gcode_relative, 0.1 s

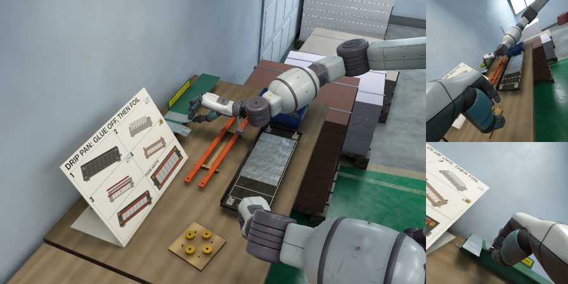R 982 32 86, 71 0 -70, 70 0 71, 0, tips 22 48 153, 30 65 155, 6 66 154. L 583 517 163, 10 -14 -98, -57 81 -17, 34, tips 21 -31 153, 30 -85 155, 6 -85 154. Base. Camera 425 1113 962, 31 -71 -64, -92 -40 0

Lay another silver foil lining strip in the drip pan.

T1 G91 G1 X-1.1 Y0.0 Z11.5
T2 G91 G1 X0.0 Y0.0 Z0.0 A0.0 B0.0 C0.0 S34.0
